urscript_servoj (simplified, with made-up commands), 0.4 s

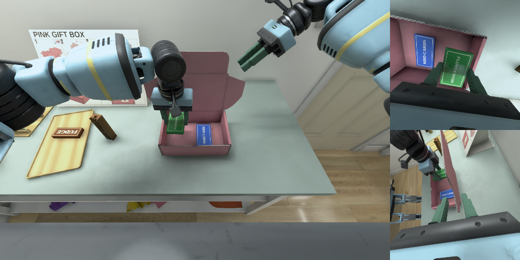R joints 116 31 -69 59 121 -89 -56, 625 -150 1048, -10 70 -71, 99 2 -12, 32. L joints 118 21 -91 92 88 -89 69, 521 63 903, 1 1 -100, 3 100 1, 57. Torso joints 390. Base. Head 0 53. Camera 194 0 1285, 60 0 -80, 0 -100 0
right: servoj([2.0204, 0.5455, -1.2129, 1.0369, 2.1038, -1.5472, -0.9846])
right: rq_move(180)
left: servoj([2.0532, 0.3601, -1.5894, 1.5978, 1.5442, -1.5582, 1.2055])
left: rq_move(123)
set_torso([0.390])
set_base([0.000, 0.000, 0.0000])
set_head([-0.0012, 0.9252])

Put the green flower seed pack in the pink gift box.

right: servoj([2.0171, 0.5463, -1.2132, 1.0372, 2.1042, -1.5458, -0.9864])
left: servoj([1.9401, 0.3148, -1.6562, 1.5084, 1.4653, -1.4481, 1.2050])
left: rq_move(127)
set_torso([0.391])
set_base([0.000, 0.000, 0.0001])
